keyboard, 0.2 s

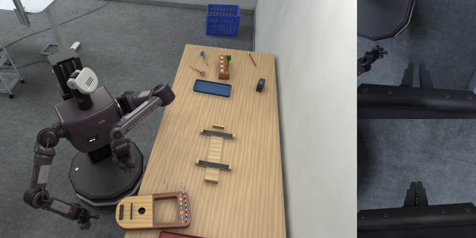R -587 1799 635, 0 100 0, 11 0 -99, 2. L -259 1224 715, 1 100 -1, 98 -1 -20, 12. Camera 1879, 0 75 66, 100 -1 0

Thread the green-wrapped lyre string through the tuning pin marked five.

R> r1 z3
